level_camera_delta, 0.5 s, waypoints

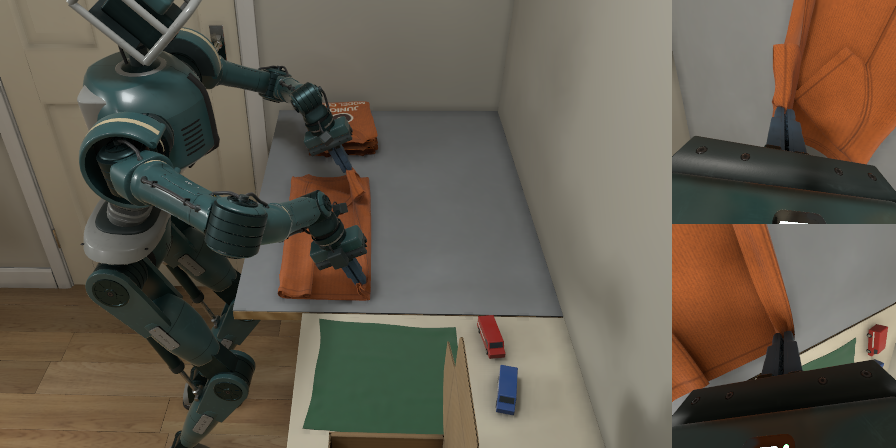R 32 958 1049, 45 89 -2, 89 -45 -4, 3. L 8 895 1399, 44 90 -2, -90 44 4, 2. Base. Camera 1799, -1 61 79, 100 2 0

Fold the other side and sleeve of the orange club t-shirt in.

R488506500500500491497 L460530500500500499501 B500500500
